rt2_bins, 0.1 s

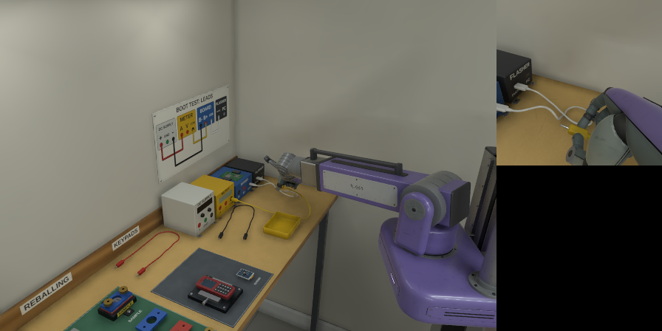R 439 -526 72, 34 -23 -91, -55 -84 0, 0, tips 18 36 105, 19 57 103, 7 33 70, -8 29 64, -17 31 56. Base. Camera 442 953 845, 8 -91 -41, -100 -9 0

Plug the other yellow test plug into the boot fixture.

0 145 127 125 128 128 136 255 128 128 128 128 128 128 128 128 128 128 128 128 128 128 128 128 128 128
